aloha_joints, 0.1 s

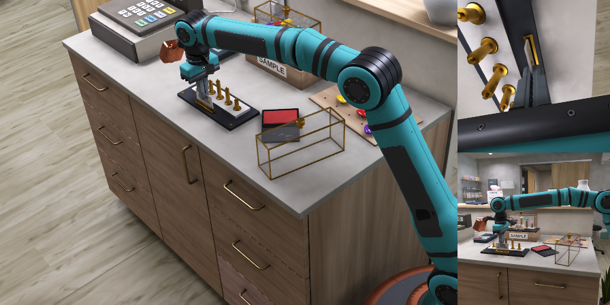R joints -40 25 71 0 84 12, 704 542 922, 0 0 -100, -47 88 0, 1. Base. Camera -875 661 1971, 77 -8 -63, -19 -98 -10
[-0.700, 0.429, 1.245, 0.000, 1.468, 0.209, 0.01, 0.000, 0.000, 0.000]

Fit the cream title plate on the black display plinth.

[-0.701, 0.431, 1.266, 0.000, 1.446, 0.210, 0.00, 0.000, 0.000, 0.000]
